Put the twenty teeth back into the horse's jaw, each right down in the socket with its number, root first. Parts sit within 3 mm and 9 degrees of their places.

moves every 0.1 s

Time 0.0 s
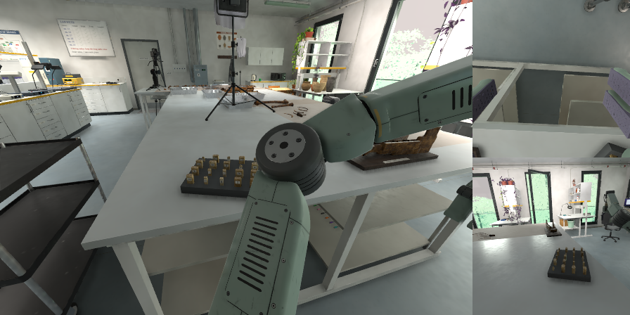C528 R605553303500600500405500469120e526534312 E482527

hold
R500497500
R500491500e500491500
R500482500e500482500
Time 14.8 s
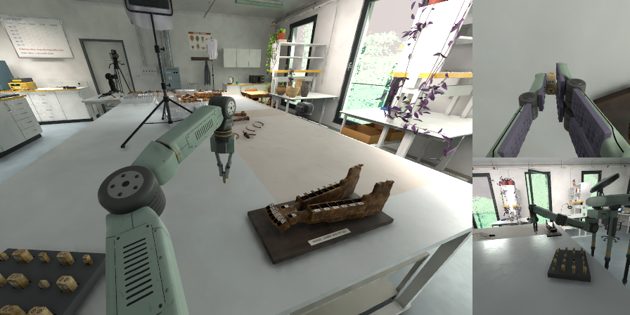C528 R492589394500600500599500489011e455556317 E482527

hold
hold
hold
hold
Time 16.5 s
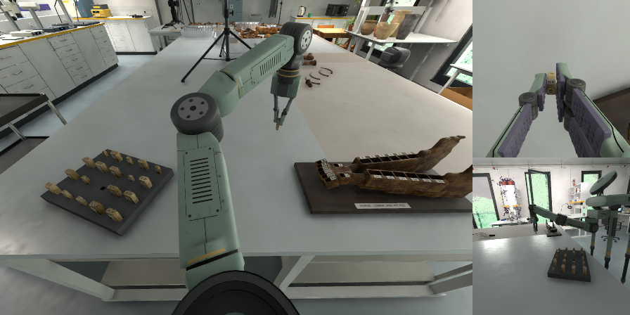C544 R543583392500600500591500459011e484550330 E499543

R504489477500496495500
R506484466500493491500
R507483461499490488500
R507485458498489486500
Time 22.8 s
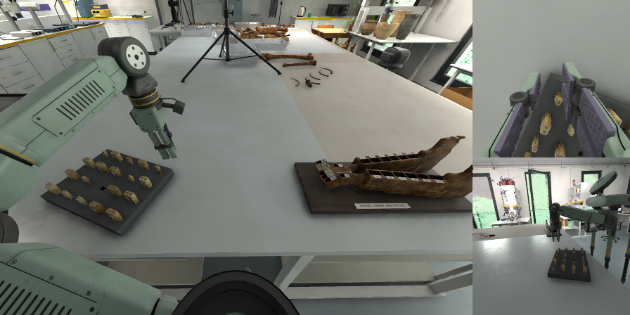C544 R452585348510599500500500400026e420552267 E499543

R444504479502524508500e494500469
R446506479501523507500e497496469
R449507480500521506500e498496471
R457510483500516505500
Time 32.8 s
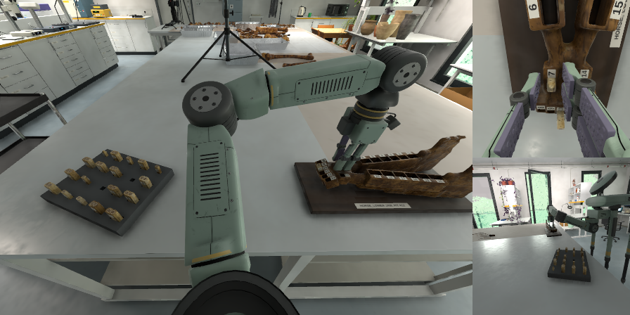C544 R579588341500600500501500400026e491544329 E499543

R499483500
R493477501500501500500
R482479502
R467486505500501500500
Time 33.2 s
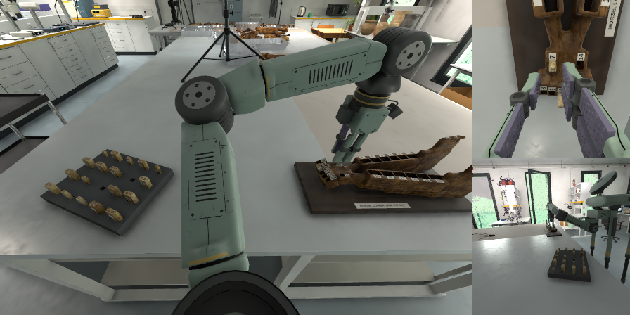C544 R574580341500600500500500400026e489541328 E499543

R453491506500502500500
R444495507500503500500
R442499507500504501500
R442501508500504501500
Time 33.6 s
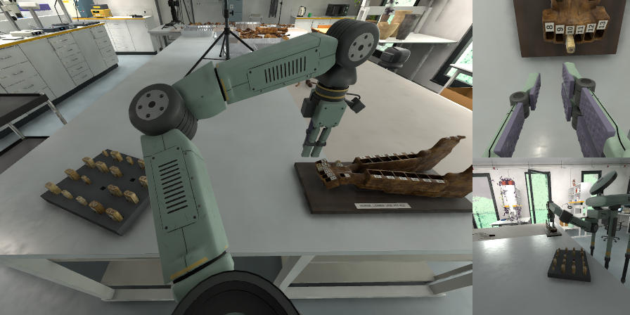C544 R552578344500600501496501400026e471543323 E499543

R442501508499503501500
R440501508499503500500e454507476
R440501507500504500500e456501470
R440501507500504501500e459503469
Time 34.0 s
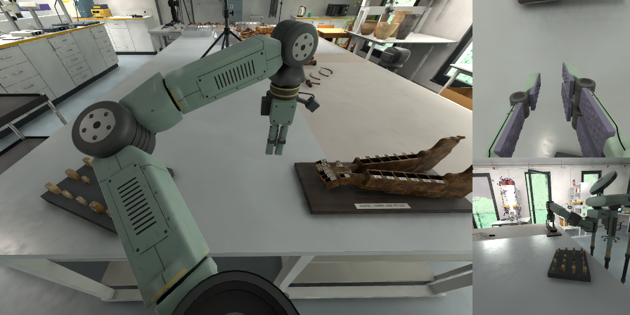C544 R527579347501600501491501400026e451546313 E499543

R441501507500503501500e465501468
R441502508499503501500e467499466
R441502508500503501500e470500466
R442502508500503501500e474497464
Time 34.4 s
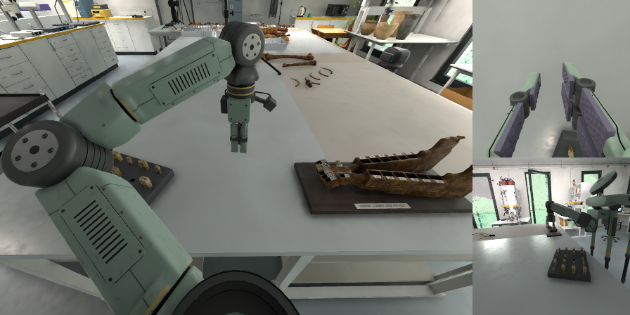C544 R503579351500600500486500401026e437547299 E499543

R441502508500503500500e477499466
R442502507500504500500e480503470
R442502507500504501500e484499471
R440503508500503501500e486498471
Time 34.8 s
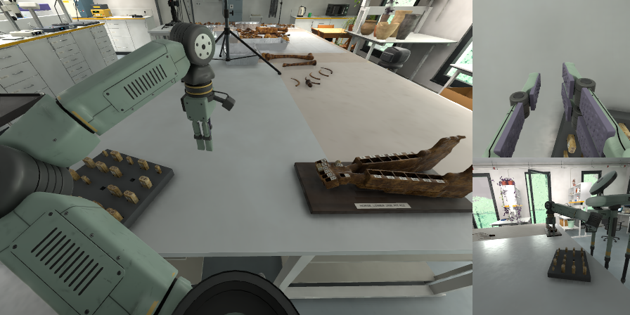C544 R479580354500600500481500402026e429547286 E499543

R441502508500503501500
R441504507500503500500
R441504508500504500500e493498481
R442504508500504501500e496494483
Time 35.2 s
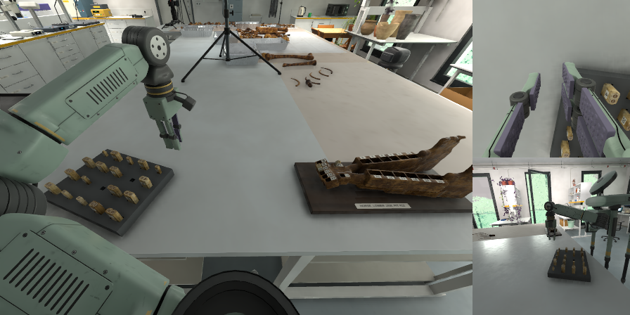C544 R454582357501600500476500403026e424549277 E499543

R442503507501503501500e496499489
R443504507500503501500
R441505508500503501500
R441504508500504501500
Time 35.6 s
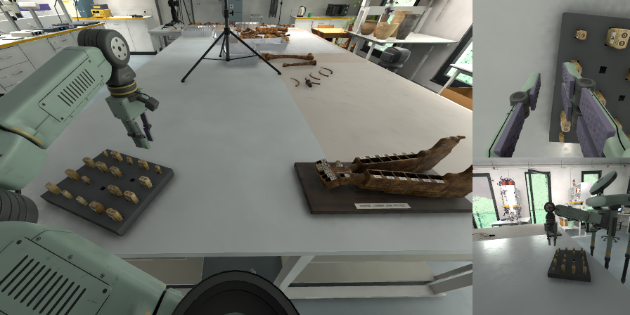C544 R430583360500600500472500404026e423550274 E499543

R442504508501504501500
R442505509501503501500
R442505509500503501500
R444506508500503501500
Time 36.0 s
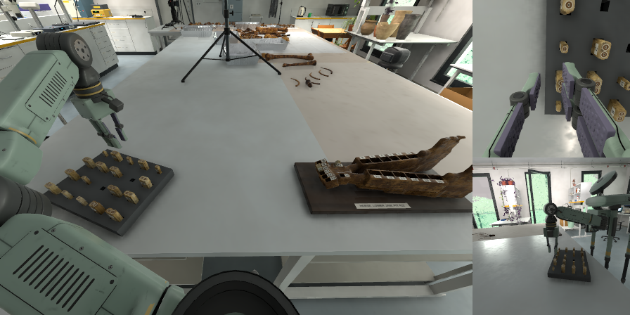C544 R406585363501600499467500406026e423552278 E499543

R447508508500503501500
R455512507501502501500
R469516506
R482514504500501501500
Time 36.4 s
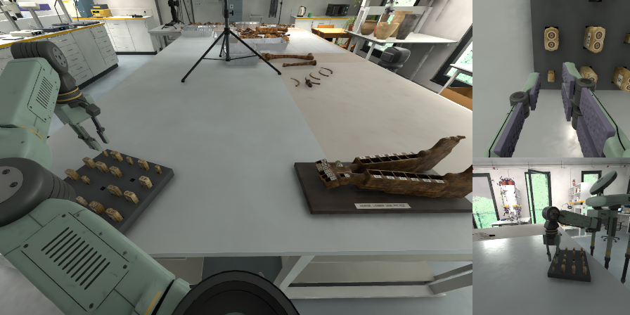C544 R389590365501600500465500406026e426554286 E499543

hold
hold
R501500501
hold
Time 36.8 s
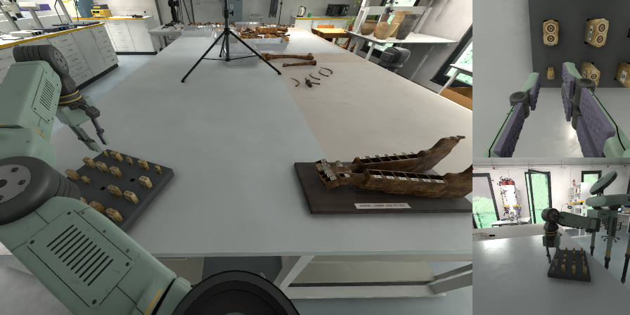C544 R388591365500600500464500407026e426555287 E499543

R500506501
R501515501501499500500
R501521500
R500520500
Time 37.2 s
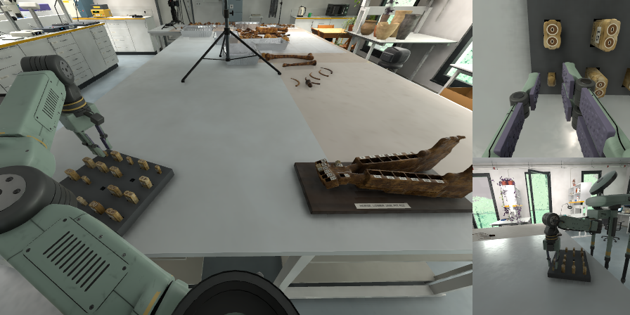C544 R389597365500600500465500406026e425558285 E499543

R500513500
R500508500
R500504500
hold
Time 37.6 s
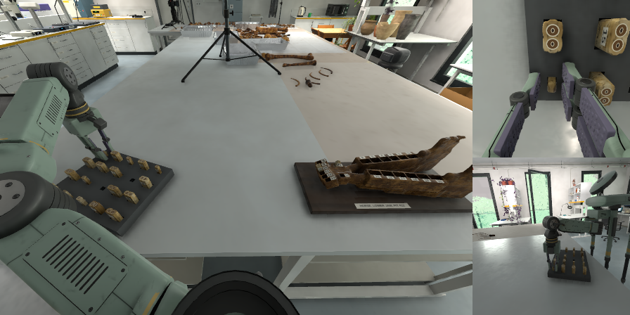C544 R389600365500600501465501406026e424560284 E499543

hold
R500500500500500501481
hold
R500499500500500500500
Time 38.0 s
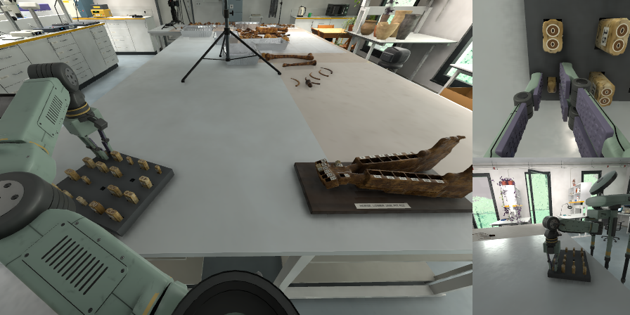C544 R388600365499600501465500406016e423560284 E499543

hold
R500500500
hold
hold
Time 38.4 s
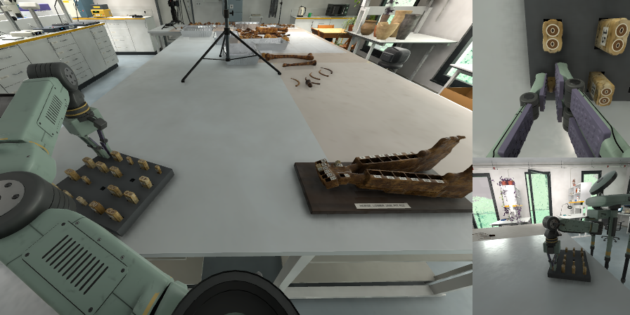C544 R388600365500600501465500406009e423560284 E499543

R500500500500500500497
R500499500500500500497
R500493500500500500497
R500486500500500500497
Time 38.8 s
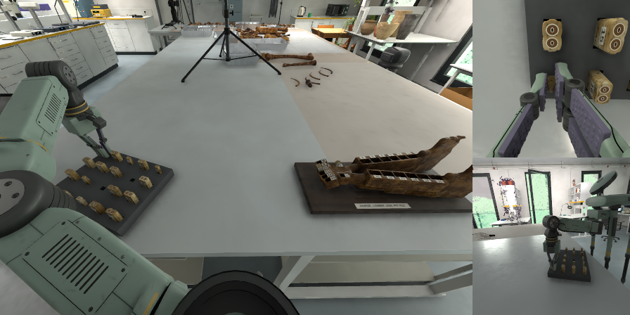C544 R388598365500600501465500406009e424559284 E499543

R500476500500500500497
R500471500500500500497
R500469500500500500497
R501474500500500500497
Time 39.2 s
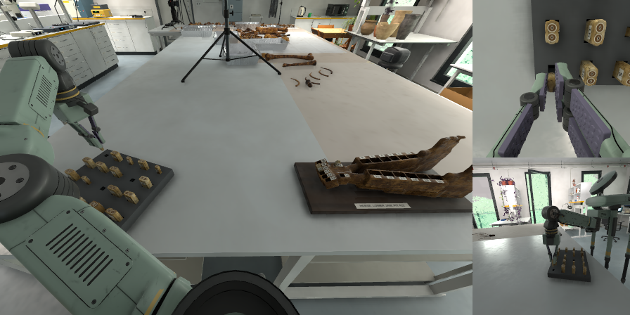C544 R388587365500600501465501406009e427554287 E499543

R501484500500500500497
R500495500500500500497
R499500500500500500497
R500500500500500500497
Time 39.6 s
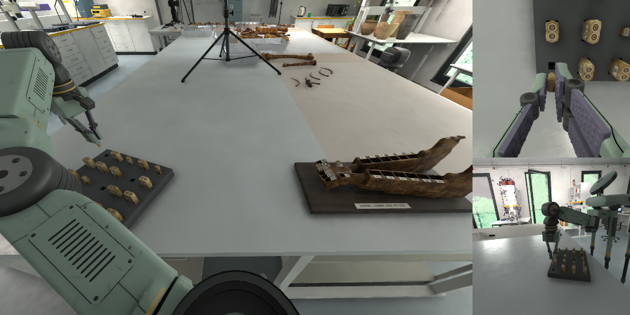C544 R388584365500600501465501406009e428552289 E499543

R502499500500500500497
R514497497500500500497
R528495495500499500497
R543492492500498500500
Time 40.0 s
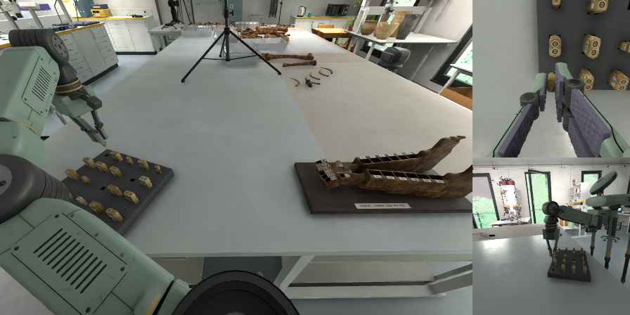C544 R396583364499600501466501406009e426551284 E499543

R553491490499497500497
R558491489499497500497
R560491489500497499497
R560490490500496498497
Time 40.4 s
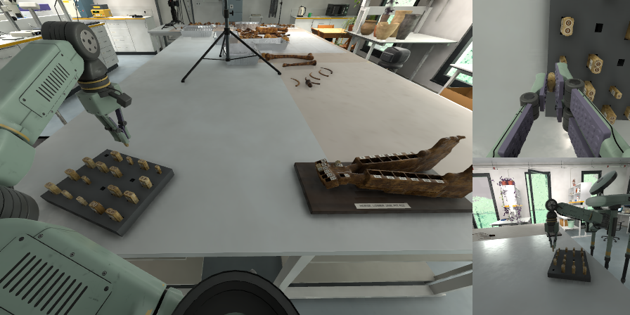C544 R419579360499600501470500405009e423549275 E499543

R560491489500496498497
R559492490499497499497
R559492489499497499497
R559492490499497499497
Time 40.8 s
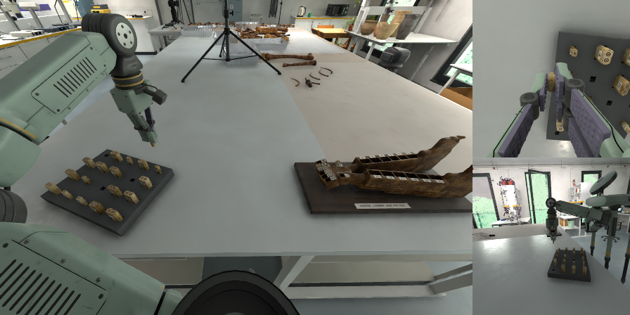C544 R443576355499600500475500403009e424546272 E499543

R559492490500496499497
R559493490500496499497
R560494489500497499497
R560495490500497499497
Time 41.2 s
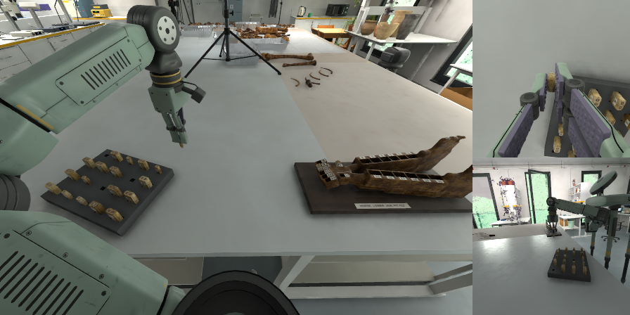C544 R468573351499600501479500402009e427541274 E499543

R560495490500497499497e514484512
R559495490499497499497e516482514
R560496489499497499497e515491522
R560496489500496499497e515498528
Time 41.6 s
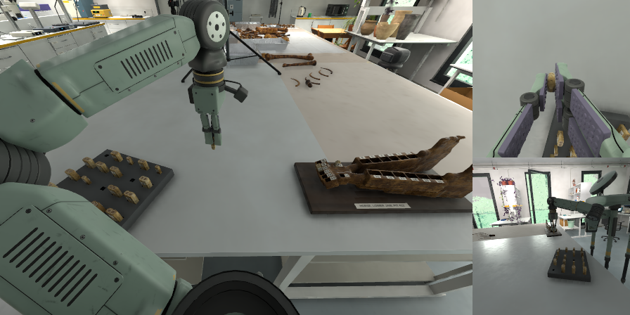C544 R492572346499600500484500401009e433535281 E499543

R560497490500496499497e517503533
R558498490500497499500e520502534
R560498490500497499497e525497533
R559499489500497499500e528499535
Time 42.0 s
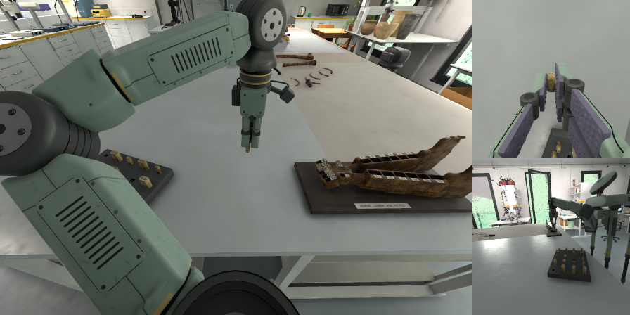C544 R513571343499600500488500401009e441535294 E499543

R560500489500496499500e532499535
R560500489500497499497e536504538
R560500490500497499500e540501535
R559500490500497499497e544505535
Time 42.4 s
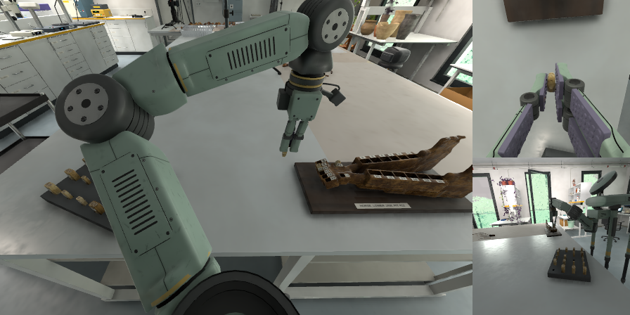C544 R541571338500600500494500400009e456535309 E499543

R559500489500496500500e547500529
R559500489500496500497e549502527
R559500489500497499500e551502524
R557503490500497499497e549502519
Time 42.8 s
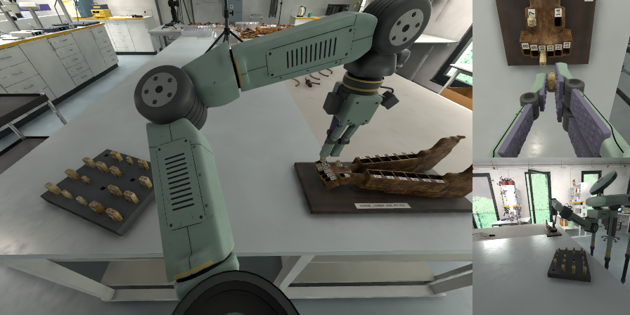C544 R565571333500600499499499400009e477535321 E499543

R551507491
R537511493501498499500
R525514496
R511510499
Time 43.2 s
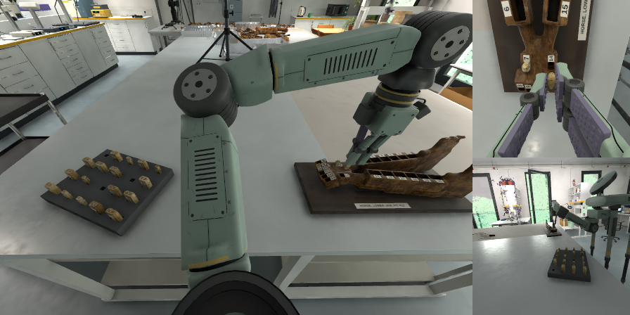C544 R579575331500600500501500400009e491535325 E499543

R504504500500500499497
R499500500500500500497
hold
R499501501
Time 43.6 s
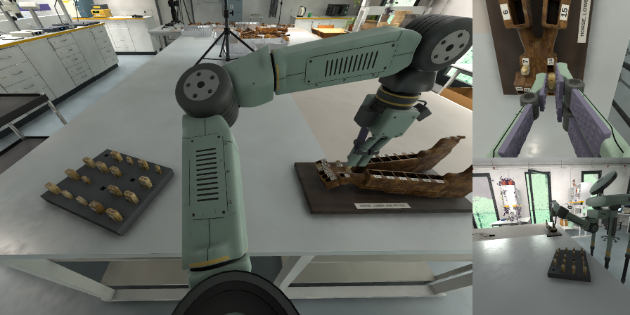C544 R579576331500600500501500400009e492536325 E499543

R499506501500501500497
R499512501500501500497
R499515501
R500513500
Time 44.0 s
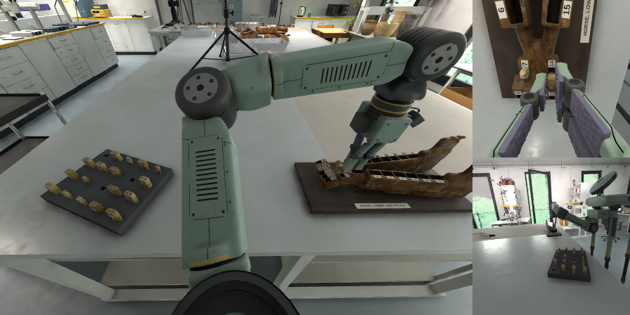C544 R579580331500600500500500400009e491537326 E499543

R500511500500500500497
R500510500500500500497
R500511500500500500497
R500512500500500500497
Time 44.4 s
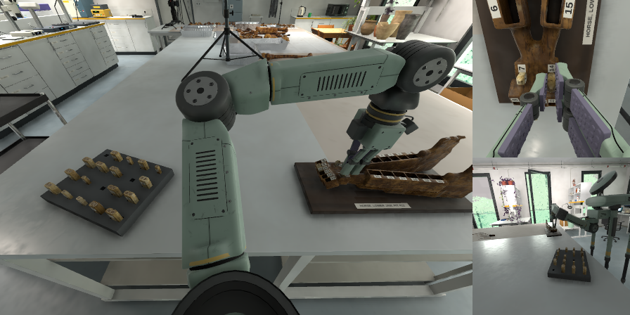C544 R579585331500600500500500400009e490539327 E499543

R500511500
R500509500
R500506500
R499504500
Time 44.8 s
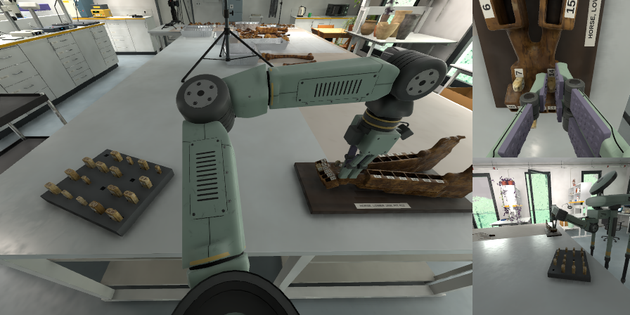C544 R579588331500600500500500400009e490541327 E499543

R499502500500500500497
hold
R500502500500500500497
R500502500500500500497
R500502500499500500517
hold
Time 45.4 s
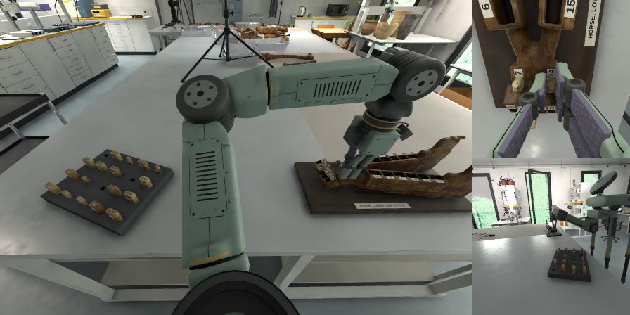C544 R579588331500600500500500400010e490541327 E499543

hold
R500499500
hold
hold
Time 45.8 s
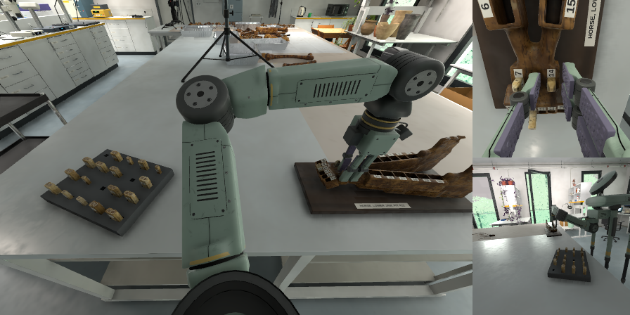C544 R579588331500600499500499400026e490541328 E499543

R500498500
R499489500
R497479501501499500500
R487477502501498500500
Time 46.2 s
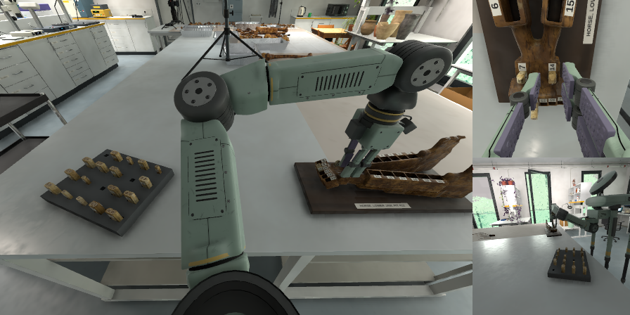C544 R578583331500600500501500400026e490539327 E499543

R475481503500496500500
R459489506499493501500
R448494507500490501500
R444497508500488500500
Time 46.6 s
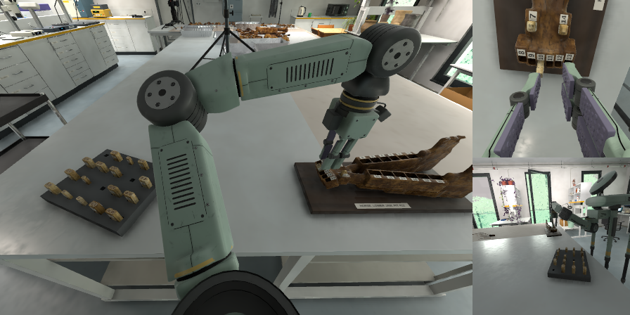C544 R561578333500600500512500401026e476538322 E499543

R441499509500487500500
R442501509499487500500
R440502508499487501500
R442501508500487501500
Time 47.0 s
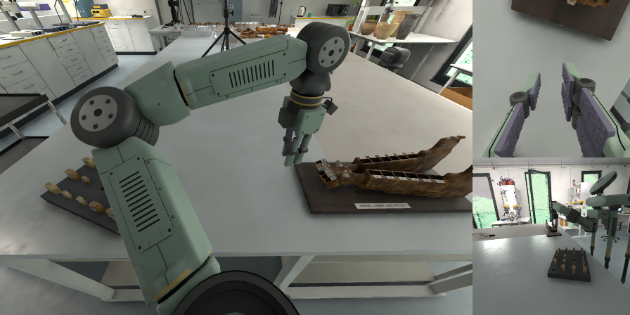C544 R537579337500600500530500405026e455540312 E499543

R442501508500487501500
R442502508500487500500
R441503508499488501500
R442502509500488501500
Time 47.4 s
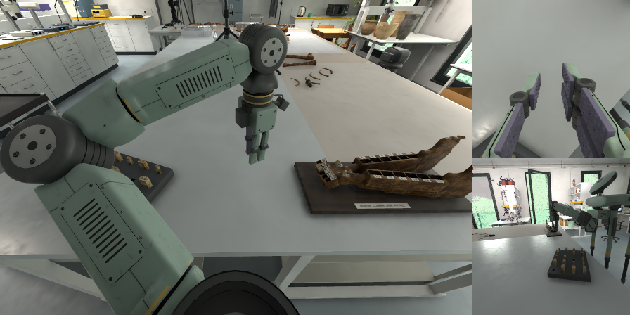C544 R512579340500600500547500412026e439545299 E499543

R443502509500487501500
R442503508500487500500e476499460
R442503508500488501500e480495460
R440503508500487501500
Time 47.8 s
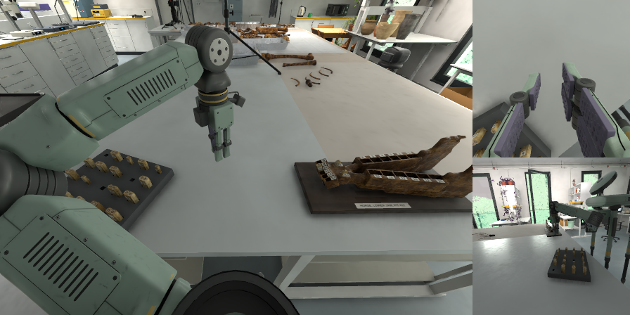C544 R488580344500600500562500422026e428546284 E499543

R442504509500487501500
R441505509500487500500
R442504508500488500500e491499474
R442504508500487501500e495491473
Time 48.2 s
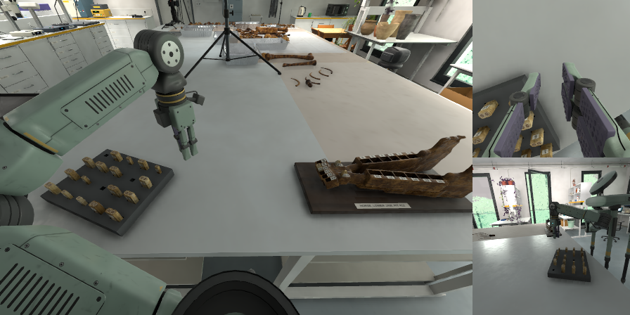C544 R464582347501600500576499434026e423549273 E499543

R442504509500487501500e497492479
R442504509500487501500e496501486
R441505509500487501500
R441505508501487501500
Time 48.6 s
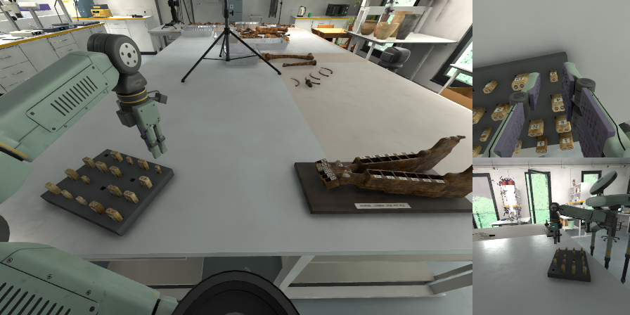C544 R440584350501600499586499450026e421548266 E499543

R443505508501488501500
R443508508500489501500
R449511508500490501500
R462514507
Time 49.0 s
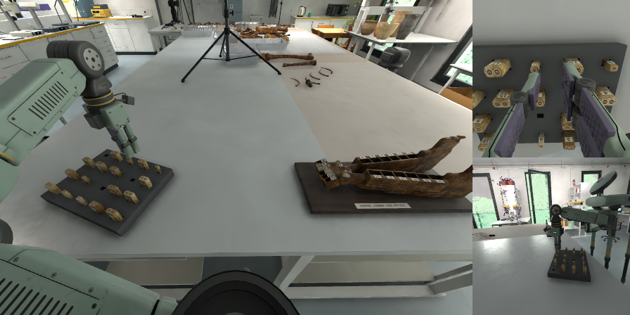C544 R418588353501600499593499464026e420551266 E499543

R477515505501497501500
R490510503
R497505501
hold
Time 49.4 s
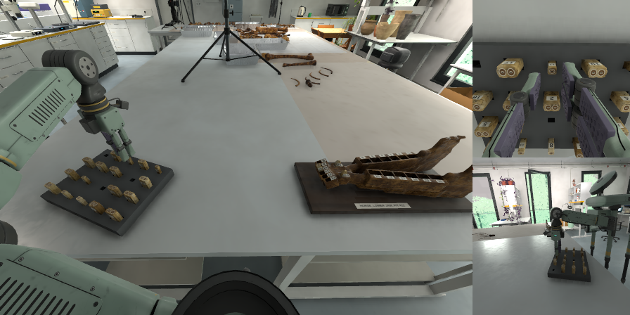C544 R413591354500600500594500465026e419553267 E499543

hold
R501508501
R501517501
R501519500
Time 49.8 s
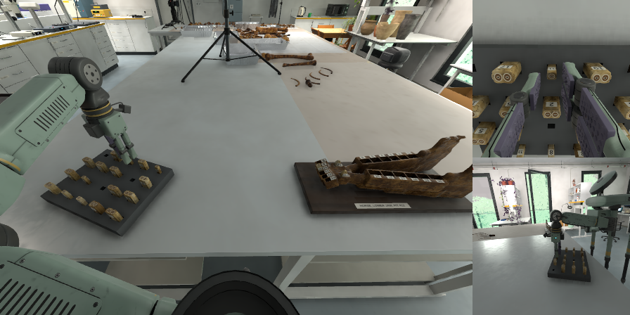C544 R414596354500600500594500465026e419555266 E499543

R501514500
R500509500
R500506500
hold
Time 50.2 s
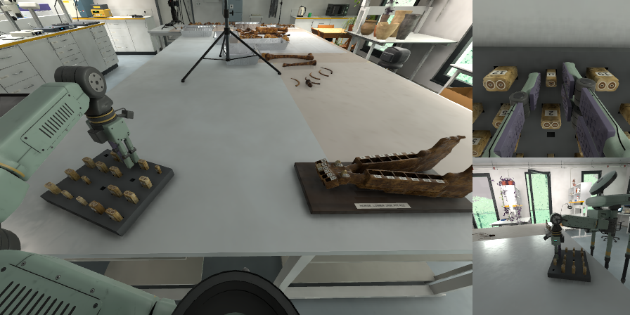C544 R414599354500600500594500465026e418557266 E499543

hold
R500499500500500500482
hold
R500500500
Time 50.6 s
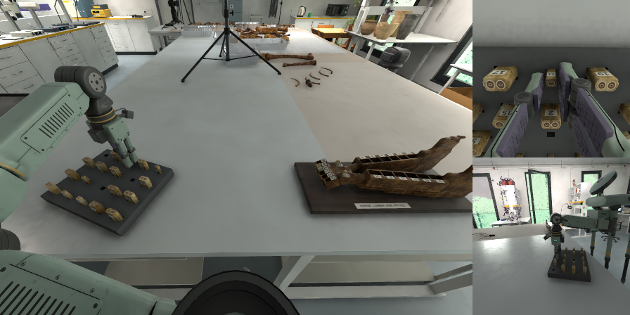C544 R414599354500600500594500465015e418557266 E499543

hold
hold
hold
R500499500500500500496
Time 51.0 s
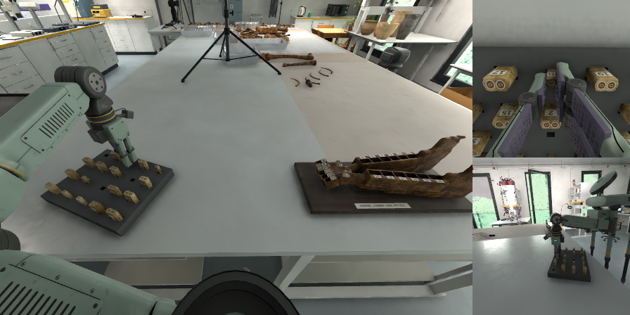C544 R414599354500600500594500465011e418557266 E499543

R500493500
R500486500
R500477500
R500471500
